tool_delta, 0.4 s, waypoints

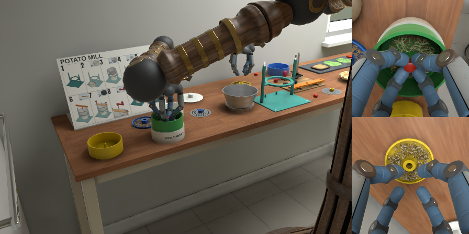R 335 556 1751, 0 100 -1, -73 -1 -69, 39, tips 0 -29 179, 29 0 179, 0 29 179, -29 0 179. L -58 558 1200, 0 100 1, 97 1 -25, 13, tips 0 16 178, 17 0 176, -1 -17 176, -16 0 178. Base. Camera 642, -2 42 91, 100 4 0

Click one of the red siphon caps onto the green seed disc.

R499501500500500500499t500500499i500500499m500500500r500500500 L499500495499499500487t500479487i471500481m500528482r532500479 B500500500
